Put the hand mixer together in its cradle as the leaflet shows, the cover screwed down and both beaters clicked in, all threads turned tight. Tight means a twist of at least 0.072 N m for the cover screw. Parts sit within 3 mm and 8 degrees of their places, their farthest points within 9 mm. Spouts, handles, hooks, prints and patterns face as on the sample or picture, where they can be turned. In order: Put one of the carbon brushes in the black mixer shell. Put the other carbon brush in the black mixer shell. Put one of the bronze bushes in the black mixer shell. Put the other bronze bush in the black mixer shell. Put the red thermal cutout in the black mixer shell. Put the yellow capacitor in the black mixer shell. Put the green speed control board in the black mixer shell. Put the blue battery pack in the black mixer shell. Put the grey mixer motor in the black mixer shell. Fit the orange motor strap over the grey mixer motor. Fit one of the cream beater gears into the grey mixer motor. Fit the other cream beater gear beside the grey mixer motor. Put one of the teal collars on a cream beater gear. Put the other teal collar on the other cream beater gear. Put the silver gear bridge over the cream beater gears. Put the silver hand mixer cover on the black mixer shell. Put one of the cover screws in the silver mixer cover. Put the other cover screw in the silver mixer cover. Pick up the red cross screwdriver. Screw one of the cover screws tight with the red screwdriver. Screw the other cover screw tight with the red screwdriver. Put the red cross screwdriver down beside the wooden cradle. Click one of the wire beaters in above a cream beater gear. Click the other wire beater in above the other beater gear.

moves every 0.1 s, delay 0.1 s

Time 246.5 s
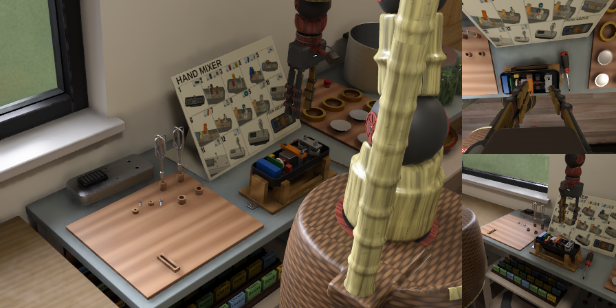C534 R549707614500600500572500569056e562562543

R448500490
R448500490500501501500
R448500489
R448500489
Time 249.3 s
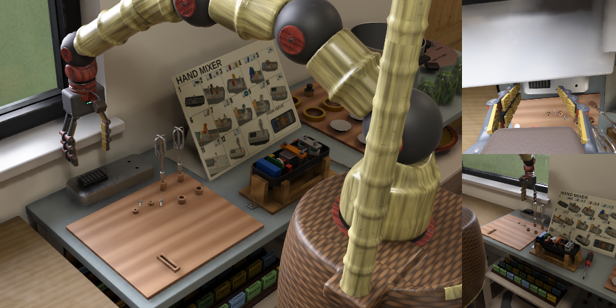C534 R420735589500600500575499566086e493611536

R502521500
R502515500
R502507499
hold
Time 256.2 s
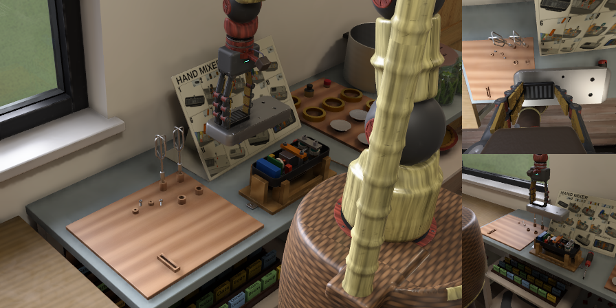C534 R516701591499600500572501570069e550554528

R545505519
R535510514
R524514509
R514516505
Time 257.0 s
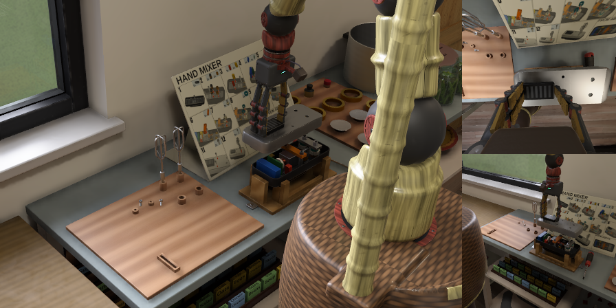C534 R534714600500600500572500570069e556562538

R501514498
R500507499
hold
hold
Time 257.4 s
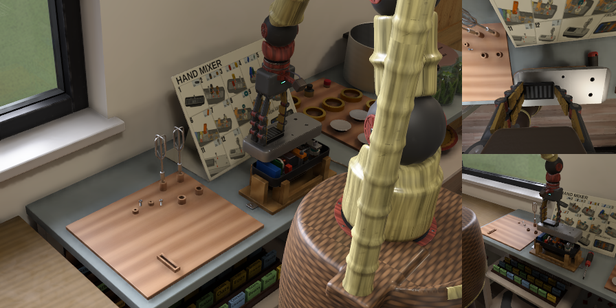C534 R534718600500600500572500570069e556564540

hold
hold
hold
R499498498
hold
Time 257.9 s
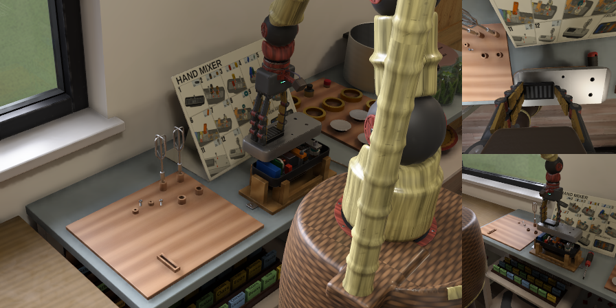C534 R534718600500600500572500570069e555564540

hold
hold
hold
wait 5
R506498495
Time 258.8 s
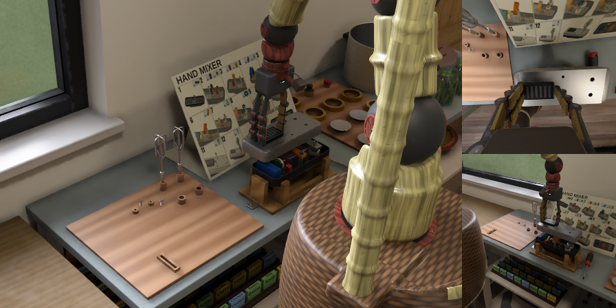C534 R534718599500600500572500570069e555564540

R513498492
R517500490
R517502490
R510505494
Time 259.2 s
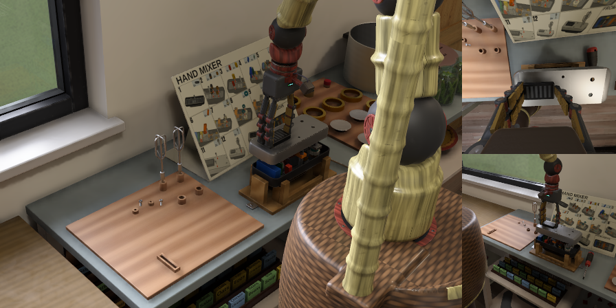C534 R540719596499600500572500570069e559563539

R504507497
R500505498
hold
hold
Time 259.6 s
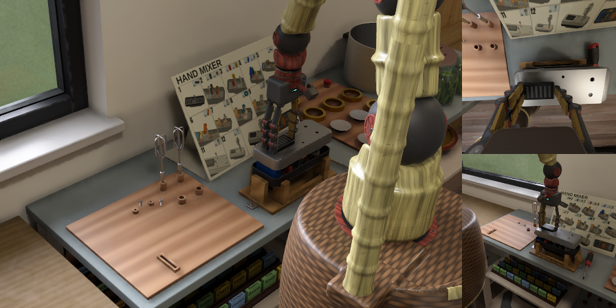C534 R541722596500600500572500570069e559565540

hold
hold
hold
R500500499
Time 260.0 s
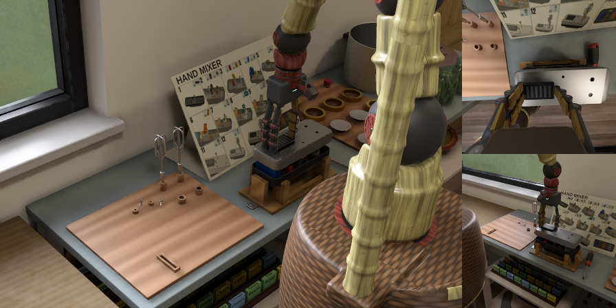C534 R541721596500600500572500570069e559564540

R500502499
R500503499
R500503499
R500504498
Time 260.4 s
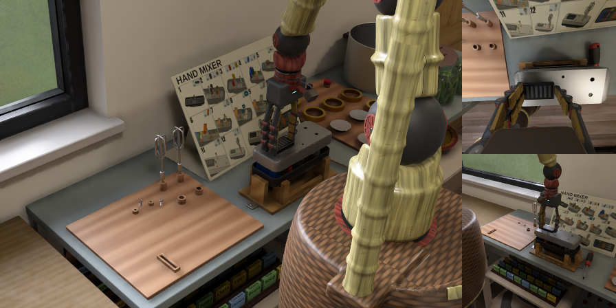C534 R541723596500600500572500570069e558566542

R500504498
R500503499
R500503499
R500504499
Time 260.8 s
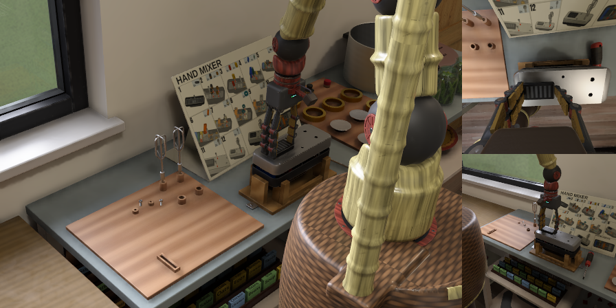C534 R541726596500600500572500570069e558567543

R500504499
R501503498
R501503498
hold
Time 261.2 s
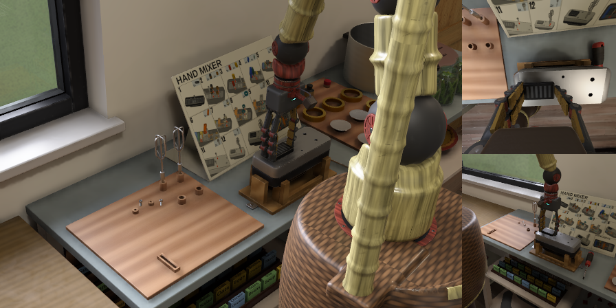C534 R541728596500600500572500570069e558569544

R500498498
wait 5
R500498499500500500510
R500498499500500500506
hold
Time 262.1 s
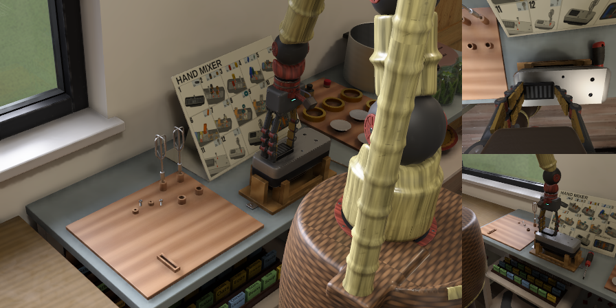C534 R541728596500600500572500570069e558569544

hold
hold
hold
hold
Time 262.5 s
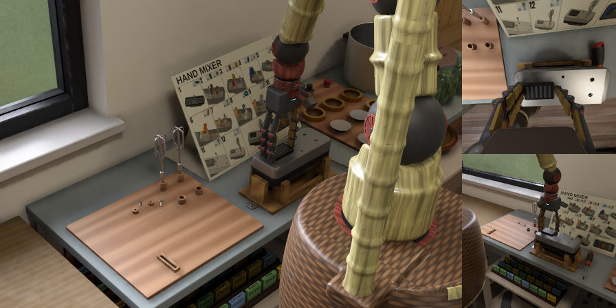C534 R541728596500600500572500570075e558569544

hold
R500491498
R499483496
R492477490
R484477482
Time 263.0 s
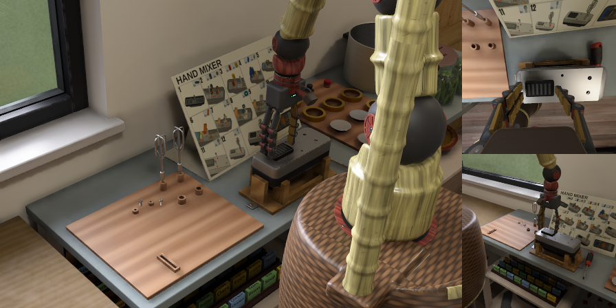C534 R541724595500600500572500570075e558567542

R474486473
R467496466
R464502462
R464503462
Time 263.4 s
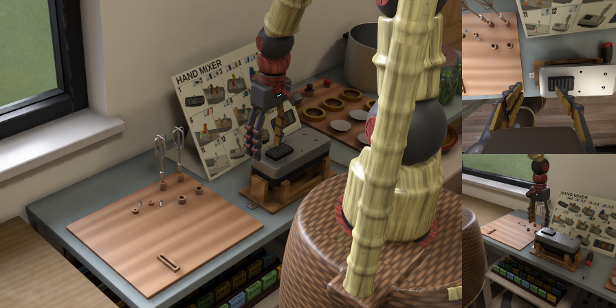C534 R527720581500600501572499570075e551561532

R463503464
R461504467
R457505472
R455507477499499501500
